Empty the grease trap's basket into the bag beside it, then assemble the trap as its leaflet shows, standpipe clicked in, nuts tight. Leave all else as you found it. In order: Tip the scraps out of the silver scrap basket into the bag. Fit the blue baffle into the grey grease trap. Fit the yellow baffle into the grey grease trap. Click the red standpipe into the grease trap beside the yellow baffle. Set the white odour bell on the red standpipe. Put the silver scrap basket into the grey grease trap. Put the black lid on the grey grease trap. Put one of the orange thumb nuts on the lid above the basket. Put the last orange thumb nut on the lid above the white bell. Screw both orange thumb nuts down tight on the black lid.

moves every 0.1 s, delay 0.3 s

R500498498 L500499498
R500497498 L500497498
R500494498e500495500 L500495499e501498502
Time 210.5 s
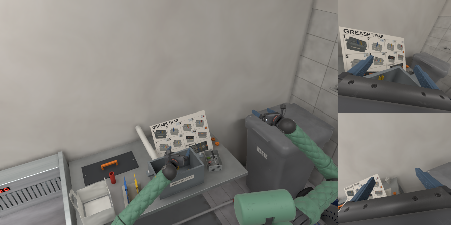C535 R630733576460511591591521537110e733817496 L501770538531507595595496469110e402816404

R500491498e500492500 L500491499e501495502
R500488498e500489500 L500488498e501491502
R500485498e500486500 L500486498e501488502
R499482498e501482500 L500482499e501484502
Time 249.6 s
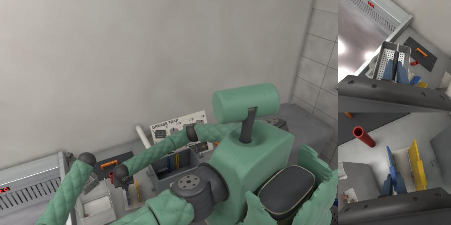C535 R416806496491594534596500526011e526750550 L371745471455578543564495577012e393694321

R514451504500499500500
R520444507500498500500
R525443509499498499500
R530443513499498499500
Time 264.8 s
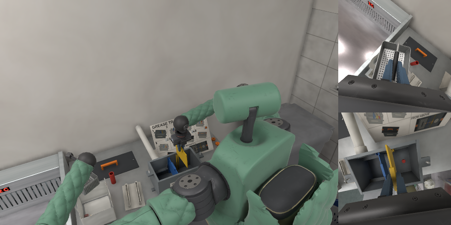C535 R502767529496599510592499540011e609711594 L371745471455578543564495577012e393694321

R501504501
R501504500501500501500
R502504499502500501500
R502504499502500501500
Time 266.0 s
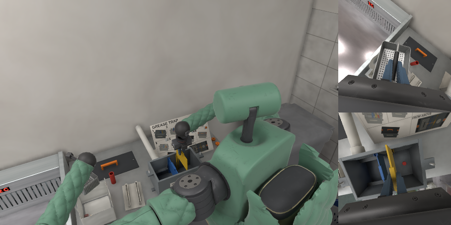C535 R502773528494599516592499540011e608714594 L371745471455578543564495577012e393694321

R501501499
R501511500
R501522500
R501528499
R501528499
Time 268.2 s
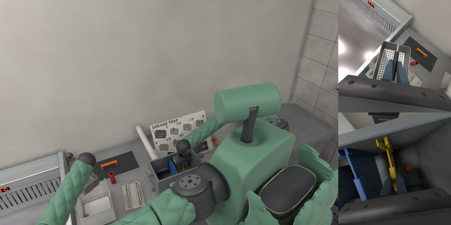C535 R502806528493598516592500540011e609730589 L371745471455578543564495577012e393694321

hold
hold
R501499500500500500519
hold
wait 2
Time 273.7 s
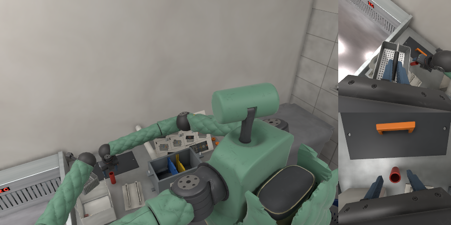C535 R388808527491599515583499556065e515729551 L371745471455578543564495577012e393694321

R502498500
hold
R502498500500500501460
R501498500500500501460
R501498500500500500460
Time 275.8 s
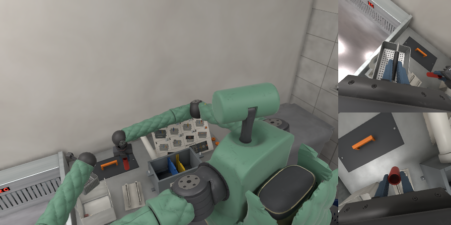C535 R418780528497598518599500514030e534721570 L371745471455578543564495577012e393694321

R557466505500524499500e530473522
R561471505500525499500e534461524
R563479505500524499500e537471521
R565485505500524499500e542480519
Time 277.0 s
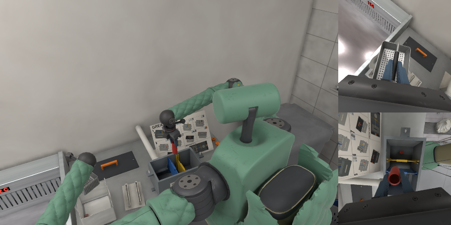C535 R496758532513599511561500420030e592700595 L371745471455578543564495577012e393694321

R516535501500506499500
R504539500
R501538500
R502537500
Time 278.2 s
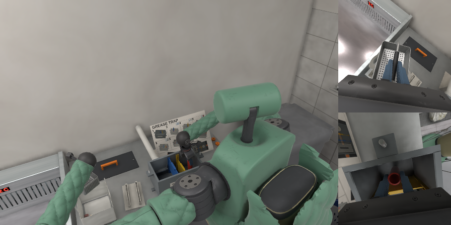C535 R515800533516598507540500408030e614721592 L371745471455578543564495577012e393694321

hold
hold
hold
hold
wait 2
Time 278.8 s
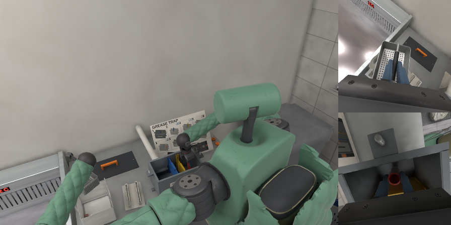C535 R515802533516598507540500408030e614723591 L371745471455578543564495577012e393694321

R501500500
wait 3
R501500499
R502502500
R502504500
R502504500
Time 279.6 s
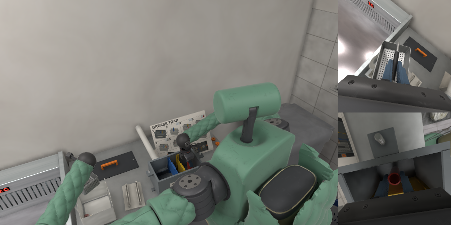C535 R515803533516599507540500408030e614723591 L371745471455578543564495577012e393694321

R502504500
R502505500
R502505500
R501499500
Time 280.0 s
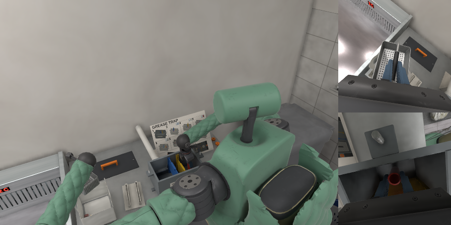C535 R515805533516598507540500408030e614724591 L371745471455578543564495577012e393694321

hold
hold
hold
hold
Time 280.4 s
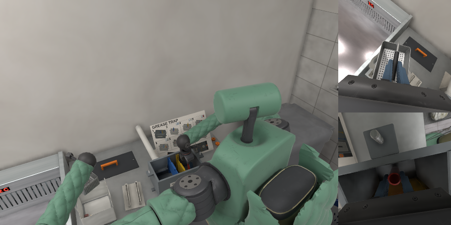C535 R515805534516599507540500408030e615725591 L371745471455578543564495577012e393694321

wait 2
R502500500
R502501500
hold
R501502500
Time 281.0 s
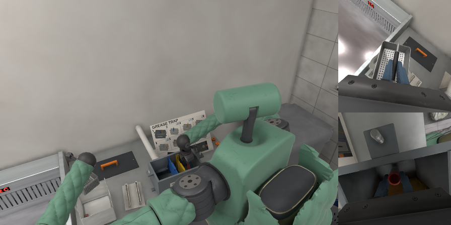C535 R515805534516599507540500408030e615725591 L371745471455578543564495577012e393694321

hold
R502502500
R502501499
hold
R501502500
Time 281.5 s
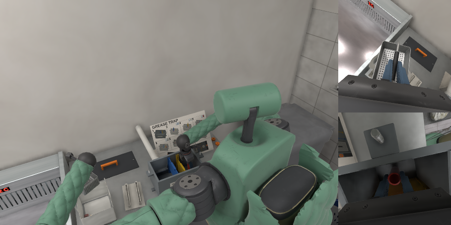C535 R515805534516598506540500408030e614725591 L371745471455578543564495577012e393694321

R501502501
R502501501
hold
R503501500
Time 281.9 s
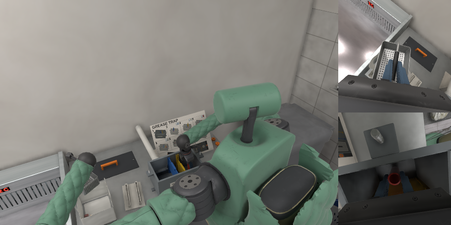C535 R515805534516598506540499408030e614725591 L371745471455578543564495577012e393694321

R503502500
R504502500
R503501499
R503502498
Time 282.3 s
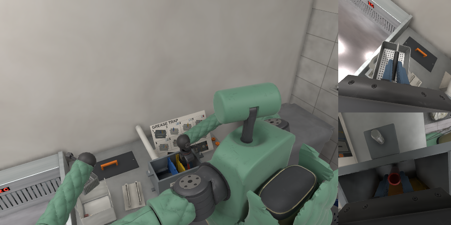C535 R515805534515599506540500408030e615725591 L371745471455578543564495577012e393694321

R502502498
R501501498
hold
R500502499
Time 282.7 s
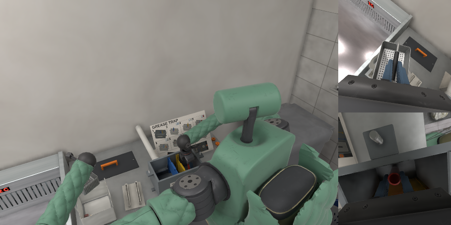C535 R516805533515599507540500408030e615725591 L371745471455578543564495577012e393694321

R499502499
R499501500
R501500501
R502499501
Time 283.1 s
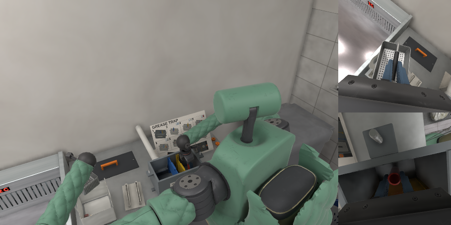C535 R515805533516598507540500408030e614725591 L371745471455578543564495577012e393694321

R502501500
R502502500
R501503500500500500500
R501503500
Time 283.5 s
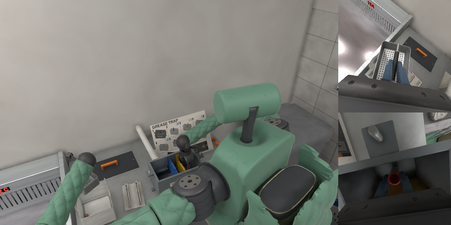C535 R515806533516599506540499408030e614725591 L371745471455578543564495577012e393694321

R501503500
R501503500
R502503500
R502503500500500500500
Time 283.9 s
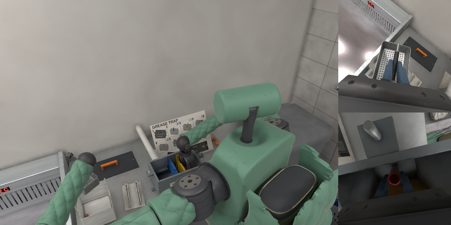C535 R515808533516599506540499408030e614726590 L371745471455578543564495577012e393694321

R501503500
R501504500
R502505500
hold
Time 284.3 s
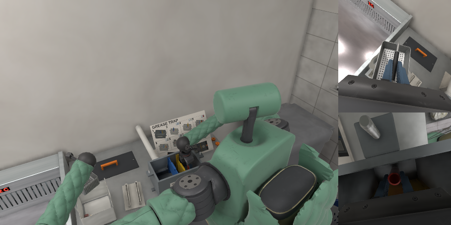C535 R515809533516599506540499408030e614727590 L371745471455578543564495577012e393694321

R502504500499500500500
R502503500
R503503499
R501499500
hold
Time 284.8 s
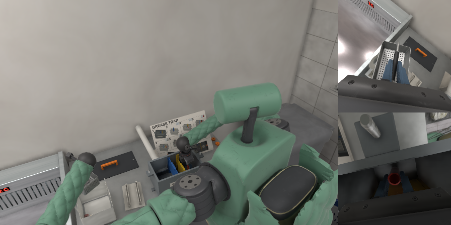C535 R515809533517598505540498408030e614727590 L371745471455578543564495577012e393694321

hold
hold
hold
hold
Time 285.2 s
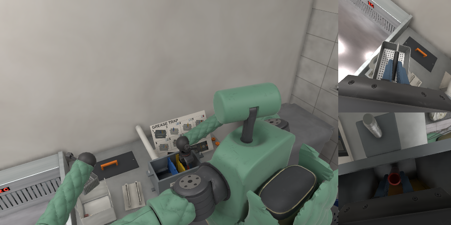C535 R515809533517598505540497408030e614727590 L371745471455578543564495577012e393694321

R501501500
R501504500
R502507500
R502510500
R502512500
R502515500
R500515501
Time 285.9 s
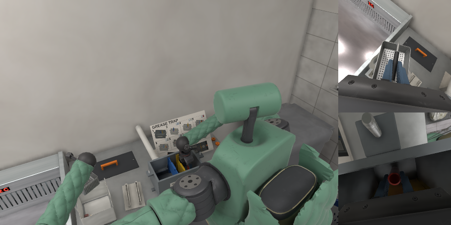C535 R515809533517598505540498408030e614727590 L371745471455578543564495577012e393694321

R501516501
R501517501
hold
hold
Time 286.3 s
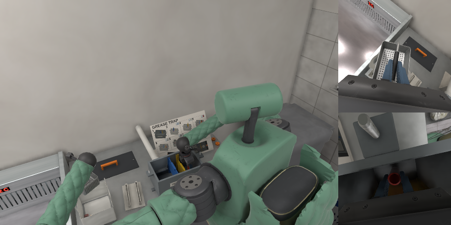C535 R515810533517598506540499408030e614728590 L371745471455578543564495577012e393694322

R501503501
R500505501
R500502501
R500498501
R500497501
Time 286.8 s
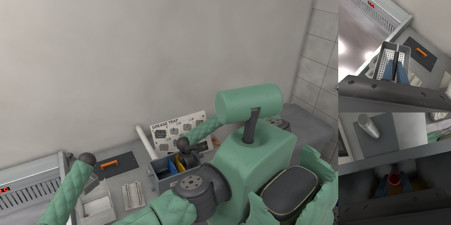C535 R515810533517598506540499408030e614728590 L371745471455578543564495577012e393694322

hold
hold
hold
hold
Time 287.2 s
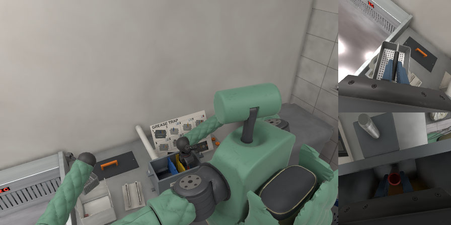C535 R515810533517598506540498408030e614728590 L371745471455578543564495577012e393694321

R502499500500500500500
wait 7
R502499500500500500514 L502498500
hold
hold
hold
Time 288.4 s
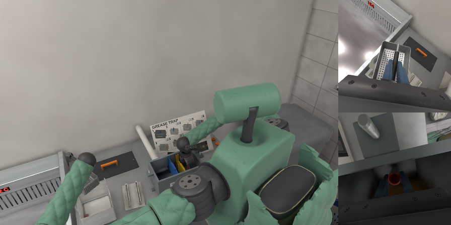C535 R515810533517598506540499408030e614728590 L371745471455578543564495577012e393694321

hold
hold
R500482500499500500511
R500464501
R500456501
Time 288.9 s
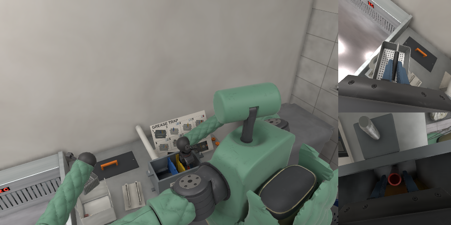C535 R515810533517598506540499408044e615728590 L371745471455578543564495577012e393694321

R501455500
R501453502e498476506
R502455507500499500500
R503460525501498499500
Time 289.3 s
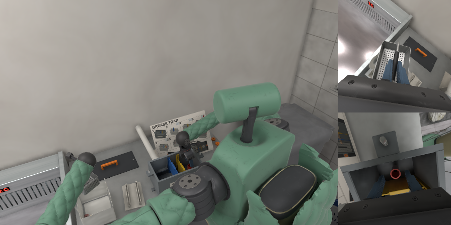C535 R515797534517598505540498408055e615723591 L371745471455578543564495577012e393694321

R506467544501496499500
R507471555501495499500
R508472559501495499500
R507474558501495499500e519479500
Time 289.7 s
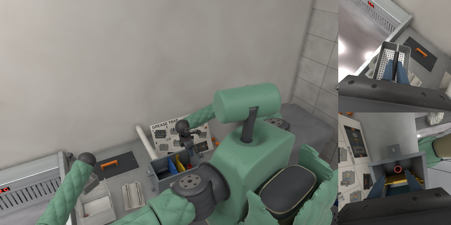C535 R515778539517598506541498409055e618712594 L371745471455578543564495577012e393694321

R507474557502495498500
R506473558502495498500
R506472559502494499500
R507473557502494499500
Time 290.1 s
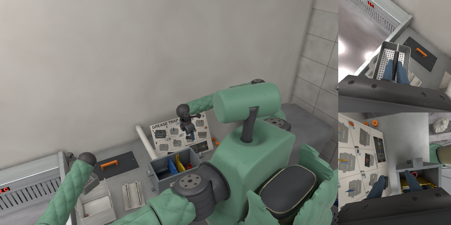C535 R519767564518598508548498412055e631702593 L371745471455578543564495577012e393694321

R508473559502495499500e506487499
R507476558502495499500e502487499 Le496502506
R507479560502494499500e498488501
R507489561502494498500
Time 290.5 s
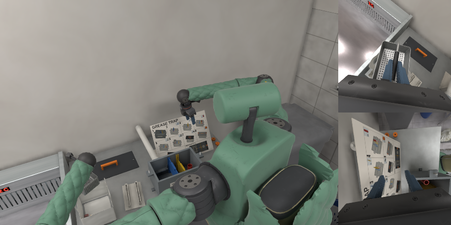C535 R522755589520597512555499417055e638695592 L371745471455578543564495577012e393694321

R506497562502494499500
R507513560503493499500
R508528555503493498500
R506541546502493498500e484512503
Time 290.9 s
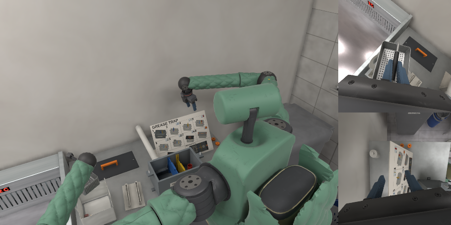C535 R525747616521597515562499422055e641690592 L371745471455578543564495577012e393695321

R505549540502494499500e483516502 Le496501507
R504554535503494499500e482520502
R503554530503494499500e480521502
R504552528502495499500e481523501
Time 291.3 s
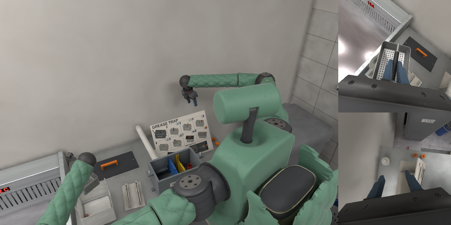C535 R528757640522596520570499428055e639693592 L371745471455578543564495577012e393695321

R503545525502496500500e481520501
R502536518502497500500
R501526512501497500500
R501513505
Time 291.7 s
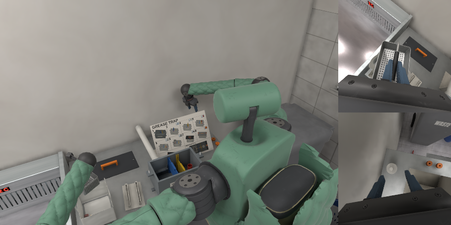C535 R530780654522595524575499434055e634701593 L371745471455578543564495577012e394694321

R501503501
hold
hold
hold
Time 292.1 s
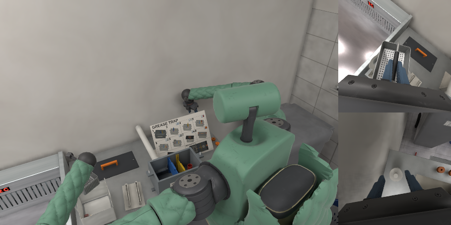C535 R531792661521594526578499437055e630705593 L371745471455578543564495577012e394694320

hold
hold
R499509499
R498519498501501500500
R498523497
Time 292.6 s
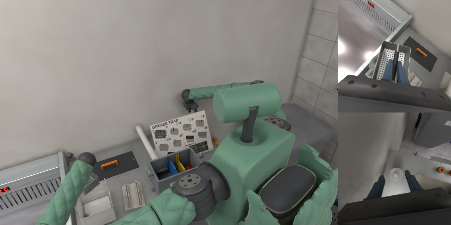C535 R531792661521594526578500437055e630705593 L371745471455578543564495577012e394694320

R499521498
R500518499
R501516499
R501515498
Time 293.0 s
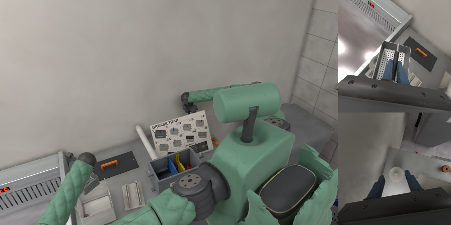C535 R529799660522594526577500437055e628708593 L371745471455578543564495577012e394694320

R501513499e486507500
R501508499
hold
hold
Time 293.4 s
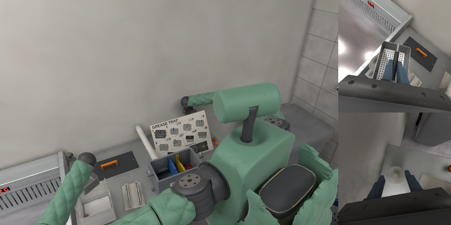C535 R529807660522594527577500437055e626712593 L371745471455578543564495577012e394694320

hold
R502498500500500500460
R502499500500500500460
R502499500500500500460
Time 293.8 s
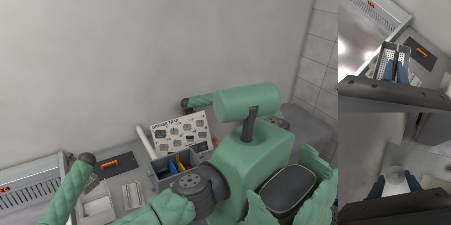C535 R529809660522594527577500437055e625713593 L371745471455578543564495577012e394694320

R501499500500500500468
hold
hold
hold
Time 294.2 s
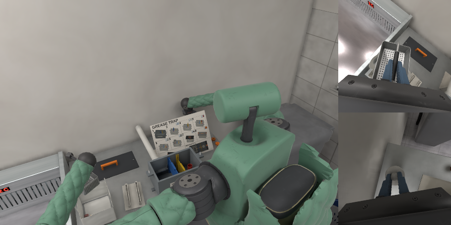C535 R529809660522594527577500437017e625713593 L371745471455578543564495577012e394694320

hold
R501482499
R499464497499500500500
R499450490
R499443483e507478502
R500439479500499500500e507477502
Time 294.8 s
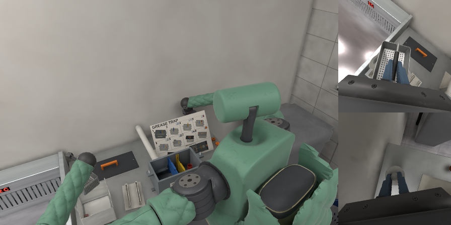C535 R529807660522594527577500437016e626712593 L371745471455578543564495577012e394694320

R499439478e506480501
R499439479e504478501
R499440479
R499439478
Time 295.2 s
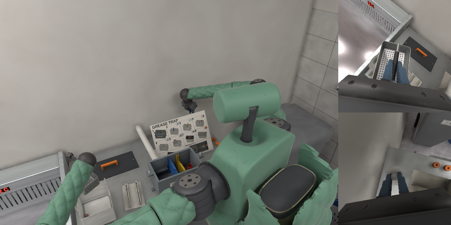C535 R528783653521594526578500437016e632702593 L371745471455578543564495577012e394694320

R500438478
R500440477500499500500e498479500 Le496502507
R499440474e498478500
R499447467e495482501 Le496502506
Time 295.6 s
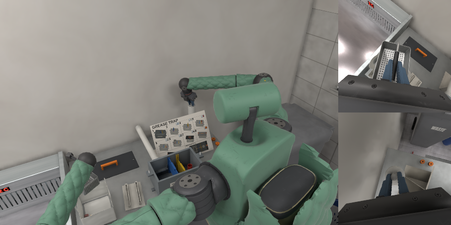C535 R526757644521594526578500438016e637692593 L371745471455578543564495577012e394694320

R498453458499500500500
R497470449
R497488442
R496503439500499500500
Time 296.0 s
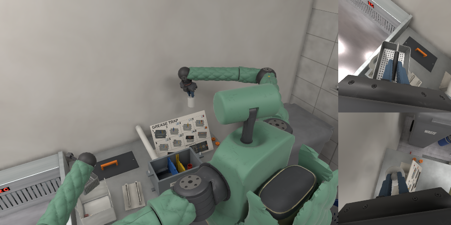C535 R526733632521594527579500438016e640683592 L371745471455578543564495577012e394695320

R496514439e488502503
R497521441e483491502 Le496500508
R497524441499500500500e482494503
R497526440e477507504
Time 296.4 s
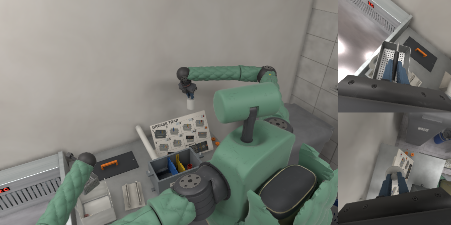C535 R523726608521594527579500439016e639682592 L371745471455578543564495577012e393694321

R496524441499499500500e475511505
R497526442e469513504
R497525442e466510504
R497524442e461497503
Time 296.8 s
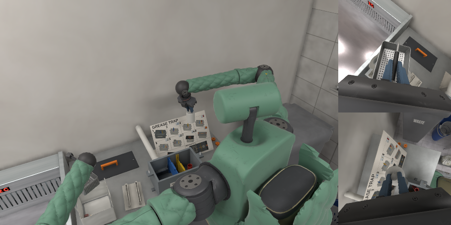C535 R520736583521594527580500439016e633680593 L371745471455578543564495577012e393693321

R497525442e457499502
R497526444e455509501
R498527449500499500500 Le497505507
R499531464
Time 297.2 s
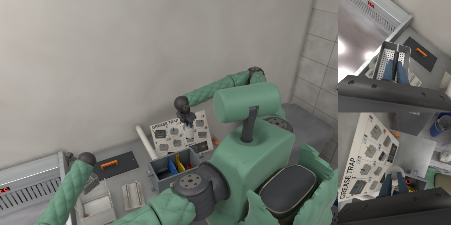C535 R517747557521594527580500440016e621682595 L371745471455578543564495577012e393693321

R501538480
R501536493
R502536498e492519499
R502530500
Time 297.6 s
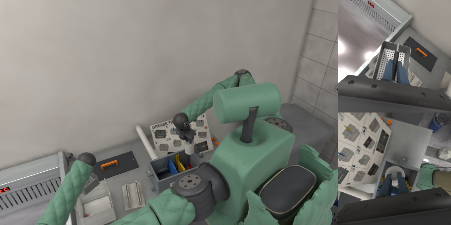C535 R515761536521594528581500441016e604688596 L371746471455578543564495577012e393694321

R502524499
R501513499
hold
hold
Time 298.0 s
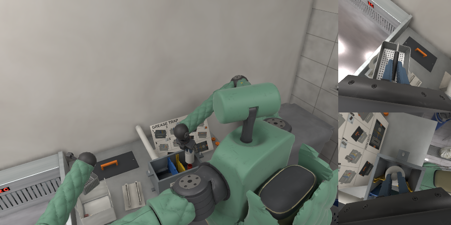C535 R515776534521594527581499441016e601697596 L371745471455578543564495577012e393694321

hold
hold
R502499500
hold
